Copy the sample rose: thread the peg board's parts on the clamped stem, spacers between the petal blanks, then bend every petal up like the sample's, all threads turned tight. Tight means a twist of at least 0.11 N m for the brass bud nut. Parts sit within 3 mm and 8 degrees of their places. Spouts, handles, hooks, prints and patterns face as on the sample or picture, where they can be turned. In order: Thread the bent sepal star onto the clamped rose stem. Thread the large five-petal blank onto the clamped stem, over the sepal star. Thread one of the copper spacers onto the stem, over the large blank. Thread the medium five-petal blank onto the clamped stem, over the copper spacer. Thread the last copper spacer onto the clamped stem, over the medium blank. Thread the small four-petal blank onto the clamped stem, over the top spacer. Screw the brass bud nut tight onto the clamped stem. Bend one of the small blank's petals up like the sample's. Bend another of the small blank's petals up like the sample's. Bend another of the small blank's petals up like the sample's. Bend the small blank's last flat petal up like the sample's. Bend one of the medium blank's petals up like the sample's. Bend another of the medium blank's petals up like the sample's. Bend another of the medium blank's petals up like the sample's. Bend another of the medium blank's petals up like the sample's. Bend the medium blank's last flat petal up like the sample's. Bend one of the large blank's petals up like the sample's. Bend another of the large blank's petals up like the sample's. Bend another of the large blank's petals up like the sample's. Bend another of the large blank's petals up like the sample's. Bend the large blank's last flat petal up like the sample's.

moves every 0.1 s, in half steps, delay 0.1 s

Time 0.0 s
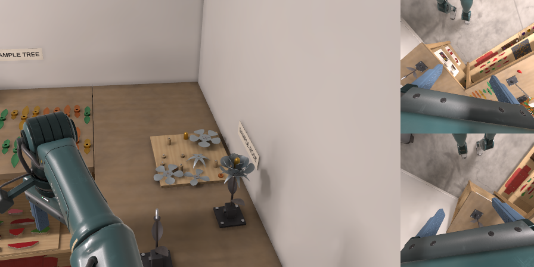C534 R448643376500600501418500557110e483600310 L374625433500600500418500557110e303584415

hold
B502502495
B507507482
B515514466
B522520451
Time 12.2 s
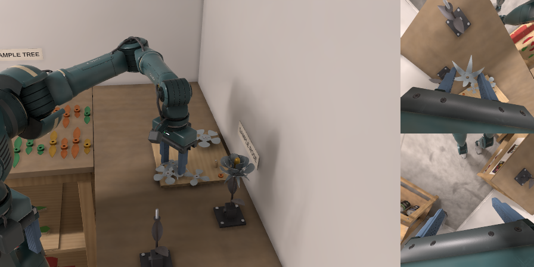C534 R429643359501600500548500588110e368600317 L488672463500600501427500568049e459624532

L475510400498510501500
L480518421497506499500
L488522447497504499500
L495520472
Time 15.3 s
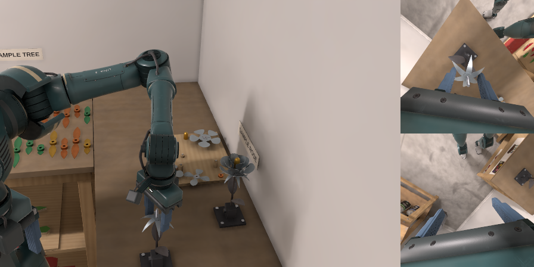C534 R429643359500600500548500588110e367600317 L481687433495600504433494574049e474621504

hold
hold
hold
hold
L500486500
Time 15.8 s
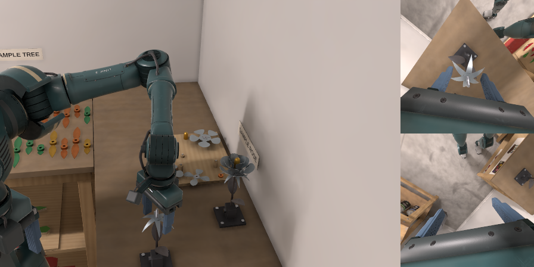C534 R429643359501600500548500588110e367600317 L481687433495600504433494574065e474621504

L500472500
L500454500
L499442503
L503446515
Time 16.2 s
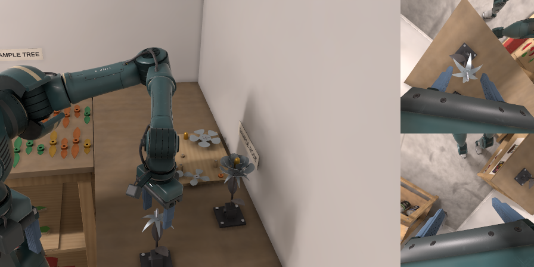C534 R429643359500600500548500588110e367600317 L481681433495600504433494574065e473619505

L507460532
L515478560
L519494589500498500531
L525504607499496498500e458520592
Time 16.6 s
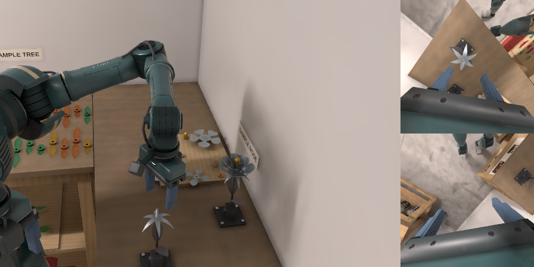C534 R429643359501600500548500588110e367600317 L483672440496600504433494574065e470618512

L526510616
L524516617500498500500
L526524616500496500500
L528530614
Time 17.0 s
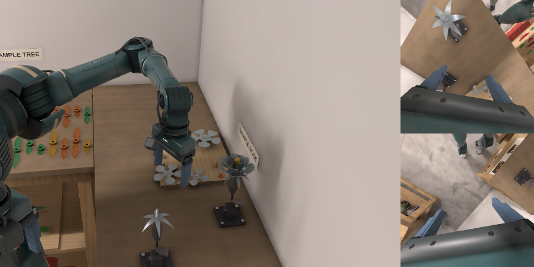C534 R429643359501600500548500588110e367600317 L488674464496600503431496573095e460624532

L528534614501498497500
L526538613501496497500
L525538614
L525536611500498500500
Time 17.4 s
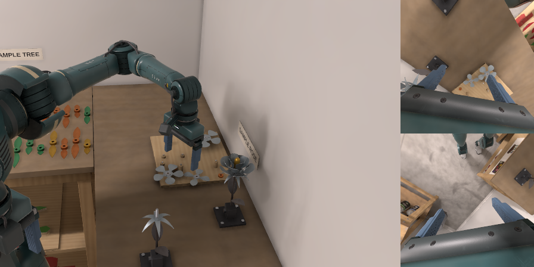C534 R429643359501600500548500588110e367600317 L494681489497600502429497571096e446633545

L526538613499498498500
L525538611501496497500
L525538614e466518514
L526536613499498498500e476516511
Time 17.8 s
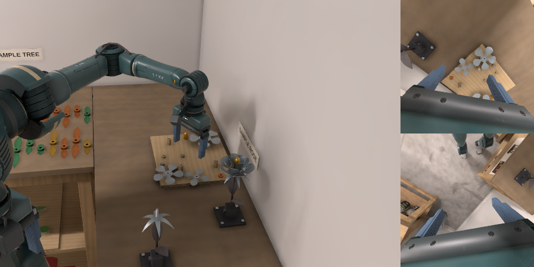C534 R429643359501600500548500588110e367600317 L499689514498600501428498569096e436638552

L527536610499498498500e483510507
L526538613502496499500e492504503
L526536608501496497500
L523536598
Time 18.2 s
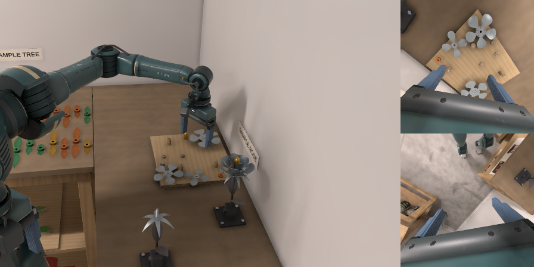C534 R429643359501600500548500588110e367600317 L505698539499600500426499568096e432640553

L521538587
L518540572502498499500
L516540559
L512532543
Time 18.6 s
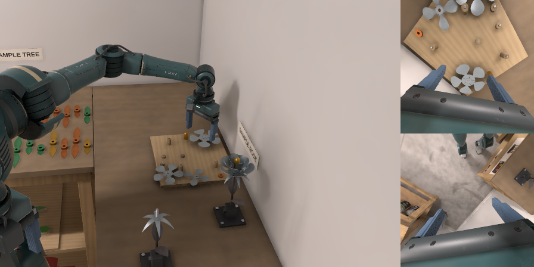C534 R429643359501600500548500588110e367600317 L509706559499600500425499567096e436639552

L508520526
L505510511
hold
L500500500
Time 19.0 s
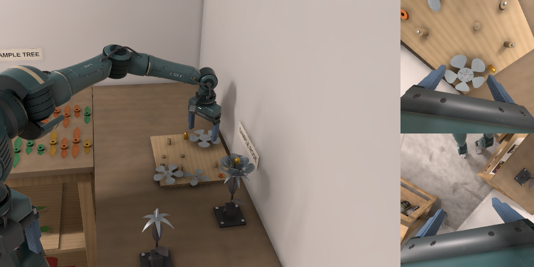C534 R429643359501600500548500588110e367600317 L511711565499600500425499566096e441638549

hold
L500500500499500498500
hold
hold
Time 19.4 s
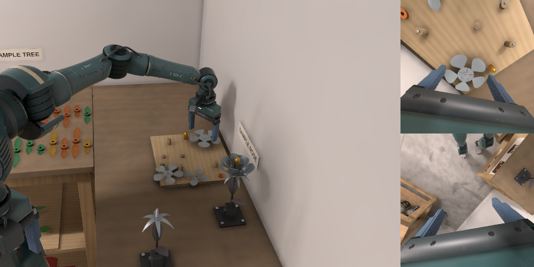C534 R429643359501600500548500588110e367600317 L511711565500600500425500566096e440638549

hold
L500506500
L501514497
L502522499
L502524499
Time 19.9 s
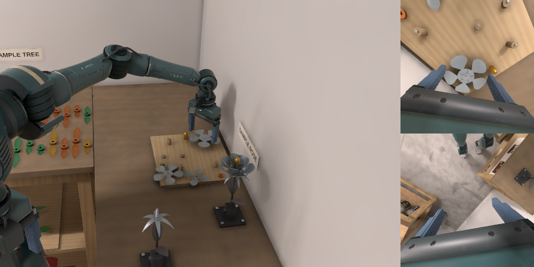C534 R429643359501600500548500588110e367600317 L512714565500600500425500566096e441638549

L502520499
L500514500500500500482
L498510501
hold
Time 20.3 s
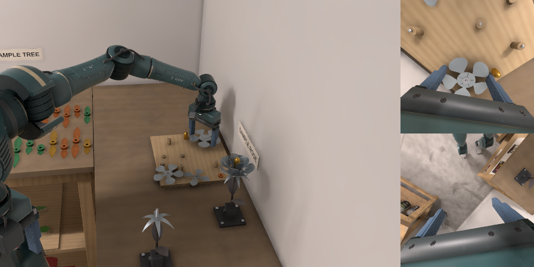C534 R429643359501600500548500588110e367600317 L512718565500600500425500566088e443638548

hold
hold
L498488501
L498472497
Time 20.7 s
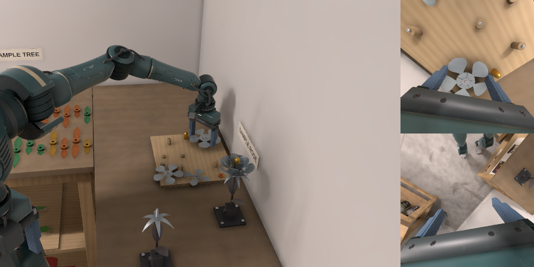C534 R429643359501600500548500588110e367600317 L511718565500600500425500566087e443638548

L495452482
L491440462500498500500
L485444428501494502500
L477452399499492503500
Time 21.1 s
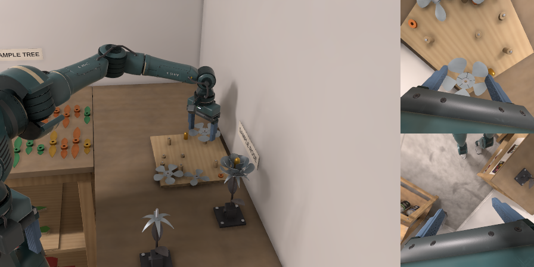C534 R429643359500600500548500588110e367600317 L510707559501600500424500565087e437639551

L475456386498492501500
L474458384498492501500
L473458380498492501500
L473458380498492501500
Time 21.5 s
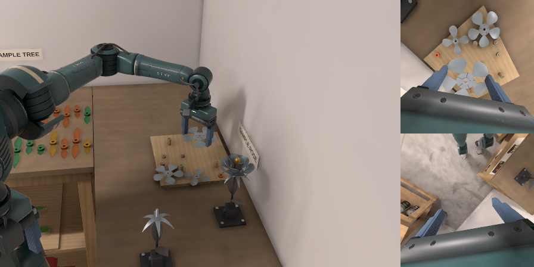C534 R429643359500600500548500588110e368600317 L504697534500600501421500561087e432639554

L472460381498492501500
L472458381498492501500
L473458380498492501500
L475458382498492501500
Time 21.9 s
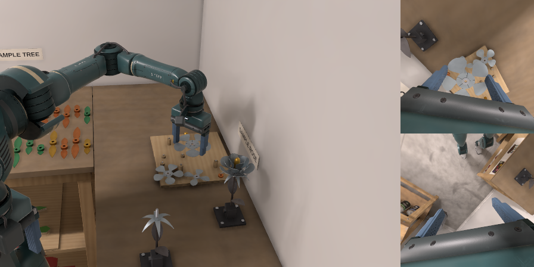C534 R429643359500600500548500588110e368600317 L498688509500600500417500556087e436638552

L473458380498492501500
L475458382500492500500e557472459
L475458382500492500500e563464447
L473460383498492501500e562464443
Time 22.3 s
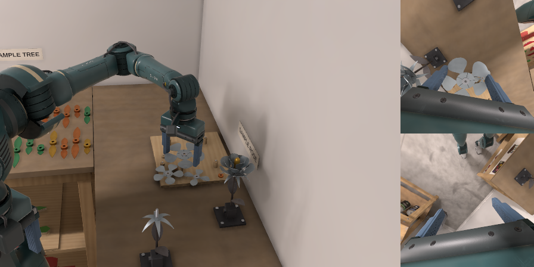C534 R429643359501600500548500588110e368599317 L493678483500600501414500551087e447633545

L474468392498492501500e557468439
L477476399498492501500e550464439
L481484411500494500500e545470438
L482488418499496498500e539476440
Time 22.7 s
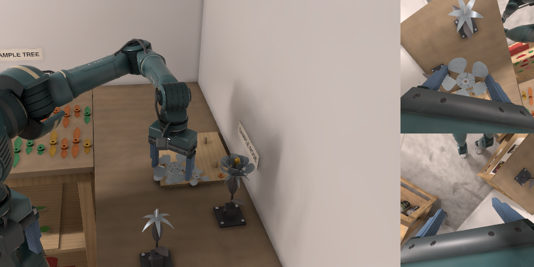C534 R429643359500600500548500588110e368600317 L487672460500600501411500545087e460625532

L482494420497496499500
L482496420498496501500
L482498420500496500500
L484500426500496500500
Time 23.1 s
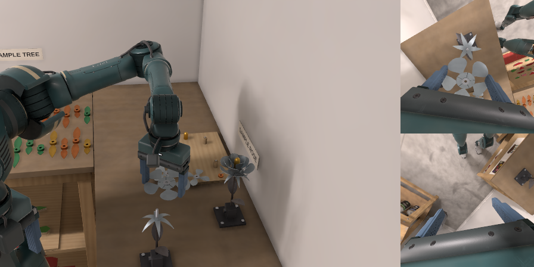C534 R429643359500600500548500588110e368600317 L483671443500600500410499543087e468621518

L488502443
L491502462499498498500
L496500483
hold
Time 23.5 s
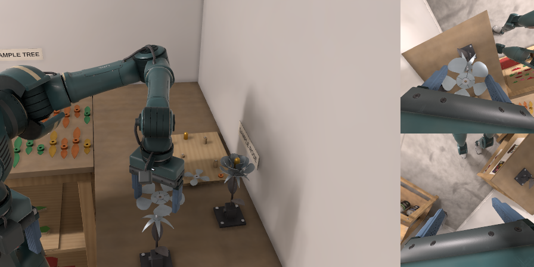C534 R429643359501600500548500588110e368600317 L481671431500600500409500541087e472619506

hold
L500500500
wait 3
L497506495498500504500
L493514490495500506500
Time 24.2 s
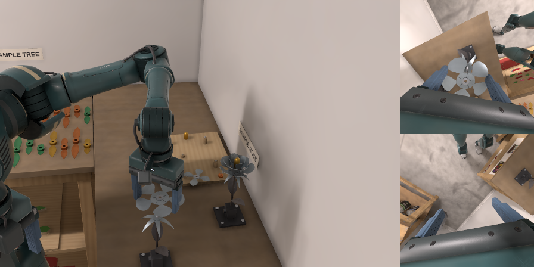C534 R429643359501600500548500588110e367600317 L481671431500600500409500541087e473619506

L494518487493500505500
L495518489493500505500
L495514493
L499514498
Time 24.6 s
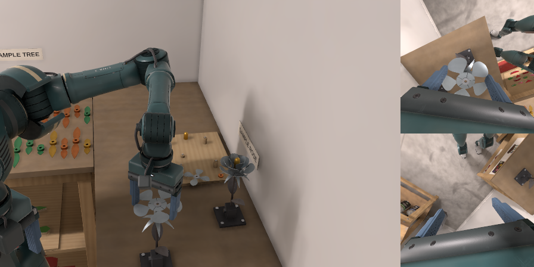C534 R429643359501600500548500588110e367600317 L479674429496600496409498541087e473621506

L500514500
L500512500
hold
L500502500e498492501
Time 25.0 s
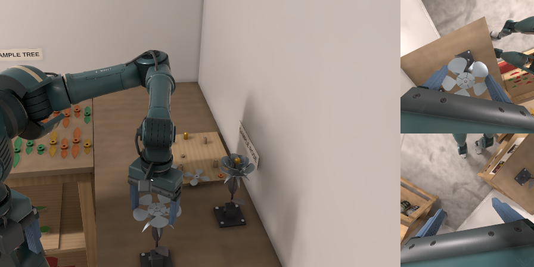C534 R429643359501600500548500588110e367600317 L479677429496600495409498541087e473622506

hold
hold
hold
L500506500
